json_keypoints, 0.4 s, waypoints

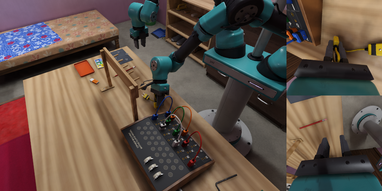R 502 -450 160, 1 0 -100, -99 12 -1, 32. L 642 -106 31, 35 38 -86, -11 -89 -44, 11. Camera 1038 347 689, -39 -59 -71, -80 60 -5
{"right": {"points": [501.5, -449.6, 279.7, 528.2, -452.5, 159.9, 476.6, -446.5, 159.5]}, "left": {"points": [600.5, -151.1, 134.3, 640.5, -119.9, 24.4, 644.0, -92.1, 38.0]}}

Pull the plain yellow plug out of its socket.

{"right": {"points": [501.8, -449.2, 280.0, 528.1, -452.8, 160.1, 476.5, -446.0, 159.9]}, "left": {"points": [600.2, -150.2, 135.6, 640.9, -115.8, 27.6, 643.2, -97.7, 36.1]}}
